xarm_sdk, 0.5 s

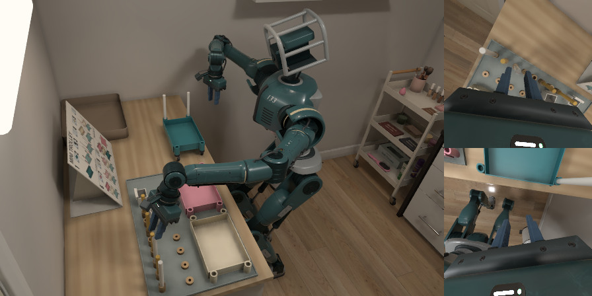R 302 -197 223, 1 0 -100, 48 -88 0, 34. L 617 501 188, 31 14 -94, 44 -90 1, 28. Base. Camera 618 1196 1049, -21 -76 -61, -98 21 7
right.set_servo_cartesian([302.3, -196.8, 222.5, 179.8, -0.6, 28.9])
right.set_gripper_position(264)
left.set_servo_cartesian([617.2, 501.4, 187.8, 179.4, -19.6, 26.1])
left.set_gripper_position(215)
base.move(0.0, 0.0, 0.0)

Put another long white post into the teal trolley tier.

left.set_servo_cartesian([619.4, 500.6, 158.4, 179.4, -19.6, 26.1])
left.set_gripper_position(191)
base.move(0.0, -0.1, 0.0)
